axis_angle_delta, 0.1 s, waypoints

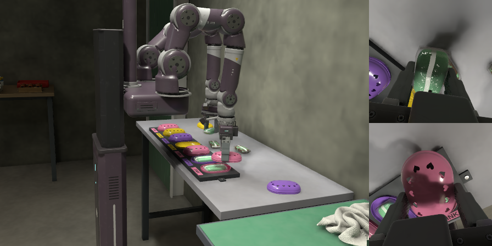R 266 -214 78, 1 0 -100, -38 -92 -1, 73. L 373 160 78, 1 0 -100, 58 -82 0, 49. Base. Camera -335 -1418 520, 33 92 -23, 94 -33 3

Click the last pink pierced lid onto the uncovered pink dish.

right position: -2.4 0.8 -0.3; rotation: -0.02 0.01 1.00 13.3; gripper: 7.0
left position: -4.0 -1.3 -0.1; rotation: 0.02 0.06 -1.00 9.5; gripper: 4.5
base: 0.0 0.0 0.0
